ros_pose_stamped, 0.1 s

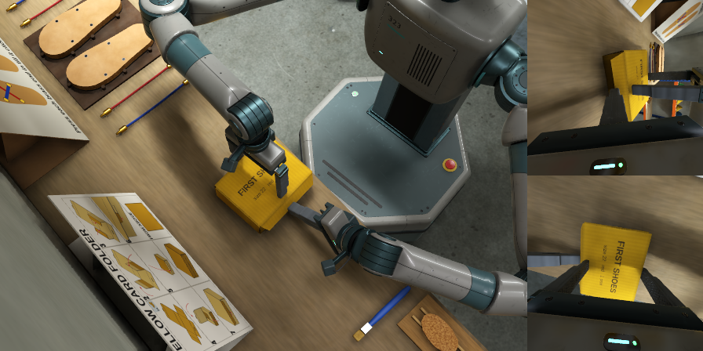R 541 -84 73, 0 9 -100, -1 -100 -9, 121. L 543 25 45, -1 -82 -58, 0 -58 82, 0. Base. Camera 935 269 1414, -28 -24 -93, -67 75 1
right_pose: {position: {x: 0.5414, y: -0.0839, z: 0.0731}, orientation: {x: -0.999, y: 0.003, z: 0.001, w: 0.046}}
right_gripper: {position: 0.1214}
left_pose: {position: {x: 0.5430, y: 0.0246, z: 0.0446}, orientation: {x: 0.888, y: -0.003, z: -0.003, w: 0.460}}
left_gripper: {position: 0.0000}
base: {forward: 0.0000, left: 0.0000, turn_left: 0.000}

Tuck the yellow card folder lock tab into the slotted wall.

right_pose: {position: {x: 0.5414, y: -0.0817, z: 0.0736}, orientation: {x: -0.999, y: 0.002, z: 0.001, w: 0.051}}
right_gripper: {position: 0.1200}
left_pose: {position: {x: 0.5427, y: 0.0151, z: 0.0446}, orientation: {x: 0.887, y: -0.004, z: -0.003, w: 0.462}}
